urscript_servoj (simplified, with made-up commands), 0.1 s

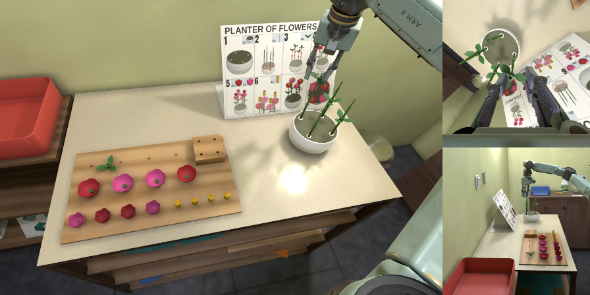R joints 44 113 -80 81 -75 99 -122, 800 -15 249, 12 -5 -99, 31 95 -1, 34. Torso joints 617. Base. Camera 229 197 629, 59 3 -81, 13 -99 6
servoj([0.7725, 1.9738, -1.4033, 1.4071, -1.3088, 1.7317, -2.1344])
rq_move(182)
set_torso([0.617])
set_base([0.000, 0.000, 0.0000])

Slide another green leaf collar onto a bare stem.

servoj([0.7893, 1.9547, -1.4095, 1.4518, -1.3232, 1.7031, -2.1124])
rq_move(192)
